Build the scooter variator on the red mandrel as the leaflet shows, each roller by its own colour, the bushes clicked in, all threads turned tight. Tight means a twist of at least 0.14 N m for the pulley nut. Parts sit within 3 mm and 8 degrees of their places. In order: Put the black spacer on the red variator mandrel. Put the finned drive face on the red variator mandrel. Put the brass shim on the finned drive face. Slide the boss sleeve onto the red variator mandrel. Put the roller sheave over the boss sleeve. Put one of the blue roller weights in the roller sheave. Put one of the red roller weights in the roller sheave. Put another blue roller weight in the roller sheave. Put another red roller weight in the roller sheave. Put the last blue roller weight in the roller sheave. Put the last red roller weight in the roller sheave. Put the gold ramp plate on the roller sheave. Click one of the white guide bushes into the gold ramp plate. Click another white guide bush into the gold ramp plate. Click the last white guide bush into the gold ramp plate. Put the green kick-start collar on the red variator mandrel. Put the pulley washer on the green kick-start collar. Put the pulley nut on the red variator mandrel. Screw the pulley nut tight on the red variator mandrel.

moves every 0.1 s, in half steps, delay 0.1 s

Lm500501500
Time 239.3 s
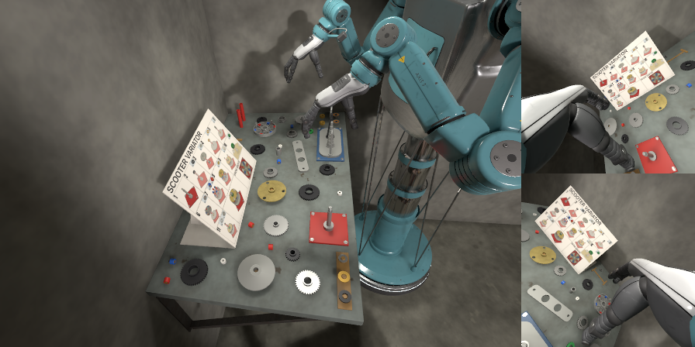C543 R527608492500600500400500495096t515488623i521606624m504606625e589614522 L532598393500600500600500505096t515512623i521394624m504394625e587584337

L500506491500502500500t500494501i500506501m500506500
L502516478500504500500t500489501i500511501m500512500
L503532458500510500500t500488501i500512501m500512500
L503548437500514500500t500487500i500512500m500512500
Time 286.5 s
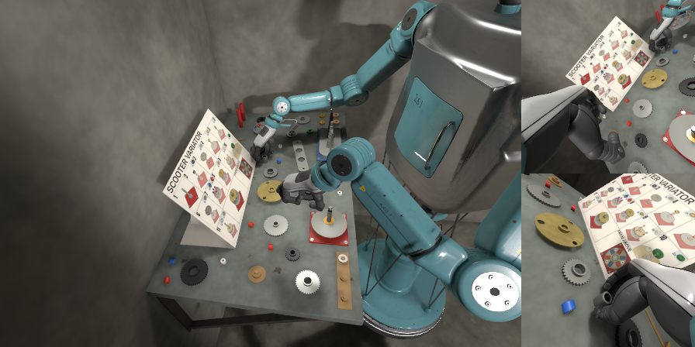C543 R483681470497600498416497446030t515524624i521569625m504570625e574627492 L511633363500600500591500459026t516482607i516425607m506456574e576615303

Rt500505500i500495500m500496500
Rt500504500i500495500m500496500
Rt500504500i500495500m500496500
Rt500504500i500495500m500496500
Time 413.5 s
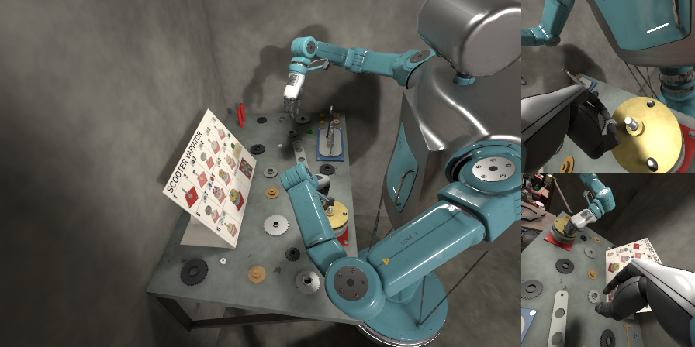C543 R516633471500600500444500417010t515529625i515565626m506543574e584613523 L530667393509600497452502413003t518467608i518442609m506455563e529624306

Lt500502500
L500500500t500503500i500498500
Lt500503500i500497500
Lt500505500i499492500m500500502
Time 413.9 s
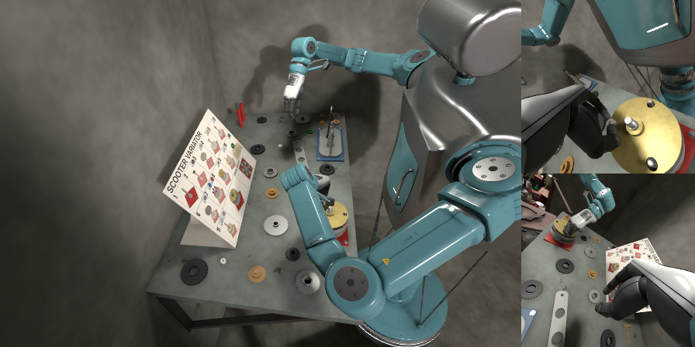C543 R516633471500600500444500417010t515529625i515565626m506543574e584613523 L530667393509600497452502413006t518470607i518441609m506455563e529624306

Lt500506500i499492499m500501506
Lt499503499m500502507
Lm500501507
L500498500m500500506
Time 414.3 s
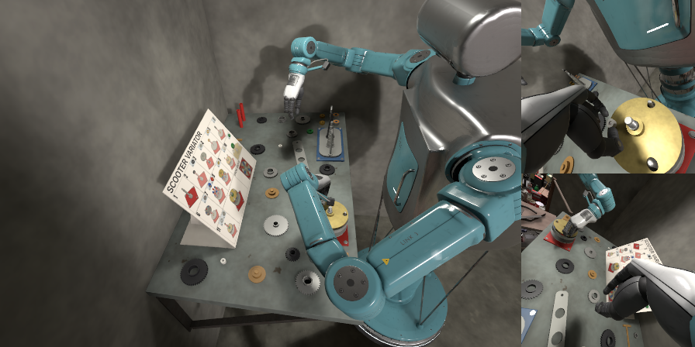C543 R516633471500600500444500417010t515529625i515565626m506543574e584613523 L530667393509600498452502413015t517475607i517433608m506457569e529624306

L500482500t500499500
L496466500500496500500
L479466502500476500500e496476488
L459476508501456502500
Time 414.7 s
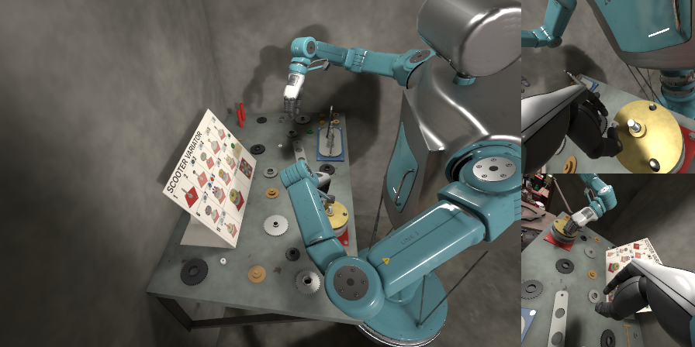C543 R516633471500600500444500417010t515529625i515565626m506543574e584613523 L529663393509600498454502411014t517474607i517432608m506457574e529621305

L447488510501444502500
L442496510501438502500
L440500511499436503500
L442500510499436503500
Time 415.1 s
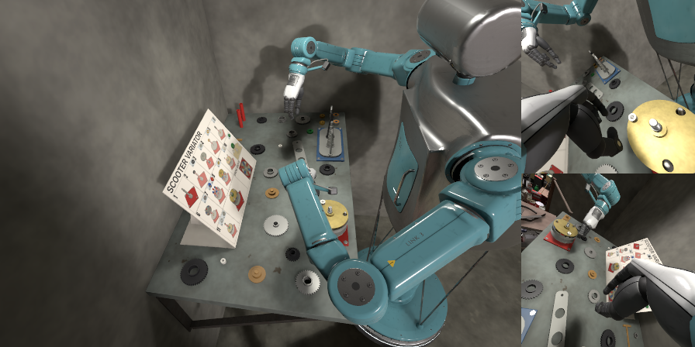C543 R516633471500600500444500417010t515529625i515565626m506543574e584613523 L518661395508600501494502400014t517474607i517432608m506457574e529619302

L441502508499436503500
L439502505499436503500
L438502499499436503500
L439502491499436503500
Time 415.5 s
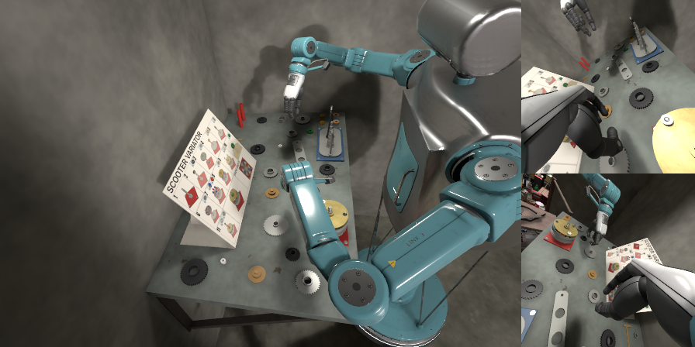C543 R516633471500600500444500417010t515529625i515565626m506543574e584613523 L505661396505600503539501408014t517474607i517432608m506457574e529619303

L437502483499434503500
L436502477499434503500
L434502469498436501500e496500509
L433502463498436501500e494496510
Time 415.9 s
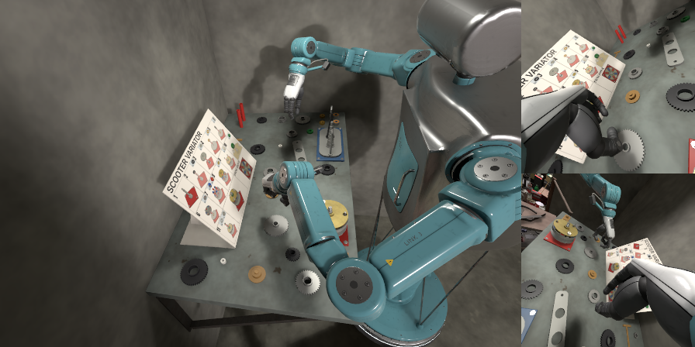C543 R516633471500600500444500417010t515529625i515565626m506543574e584613523 L492661392502600504577501436014t517474607i517432608m506457574e529620305

L431502455496436502500
L430502449496436502500
L428502441498436501500
L428504436498436501500
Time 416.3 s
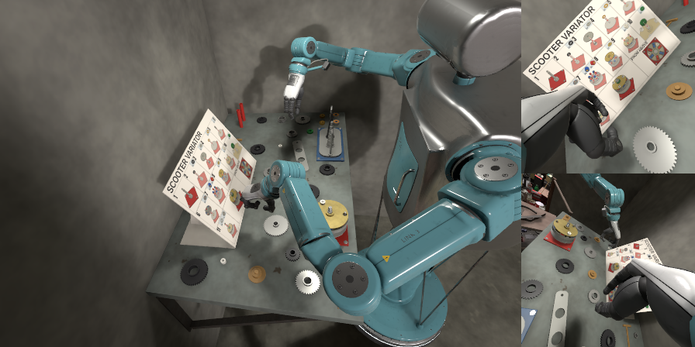C543 R516633471500600500444500417010t515529625i515565626m506543574e584613523 L477662382500600503598500478014t517474607i517432608m506457574e527620307

L428508432497436499500
L427512430496436500500
L427526430496438500500e489498531
L432540434498440501500e489502535
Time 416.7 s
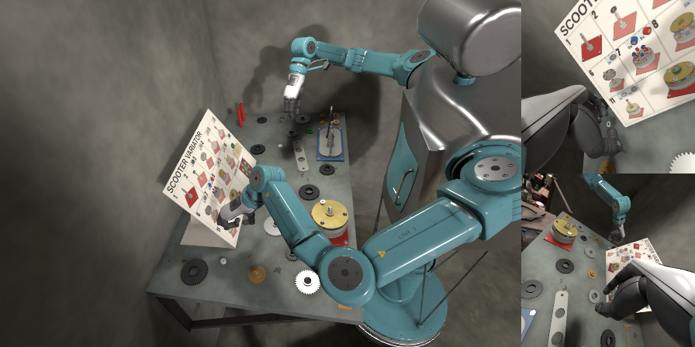C543 R516633471500600500444500417010t515529625i515565626m506543574e584613523 L461664368500600501597500525014t517474607i517432608m506457574e525621312

L445558447498452501500
L463568463498466501500
L479560482498482501500
L492542493
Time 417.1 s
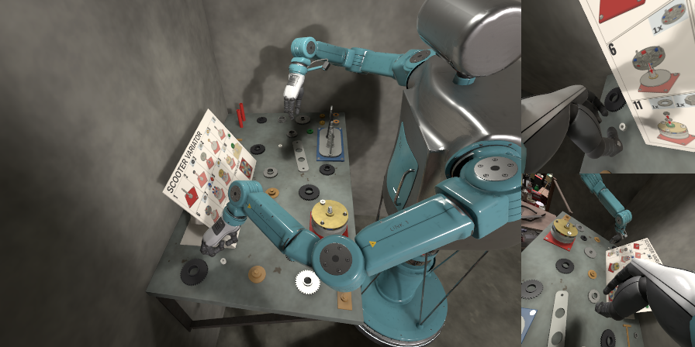C543 R516633471500600500444500417010t515529625i515565626m506543574e584613523 L451676357500600500584500554014t517474607i517432608m506457574e525624319

L499522498500500500500
L500508500
hold
L501500502
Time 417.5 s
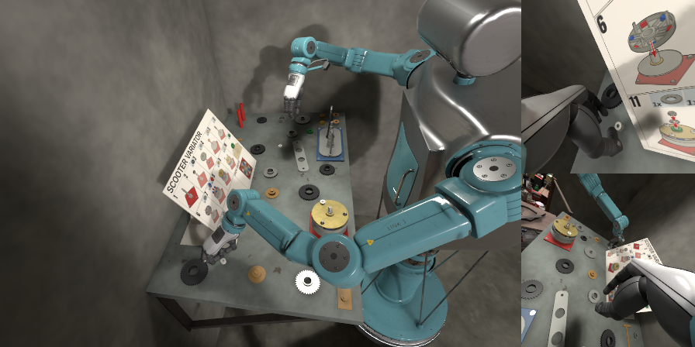C543 R516633471500600500444500417010t515529625i515565626m506543574e584613523 L450680357500600500584500555014t517474607i517432608m506457574e525625320

hold
hold
hold
L497510499
L497520499
